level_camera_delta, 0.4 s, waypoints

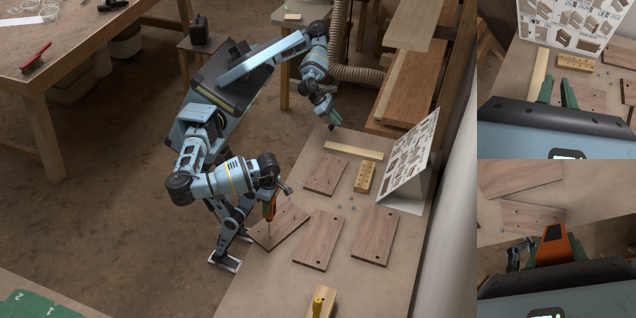R 46 1317 1159, 0 100 -2, -42 -2 -91, 42. L 378 1319 1653, 65 70 -29, -41 0 -91, 18. Base. Camera 2312, -3 68 73, 100 5 0

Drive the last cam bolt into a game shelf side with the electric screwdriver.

R498497501501500499490 L500500499
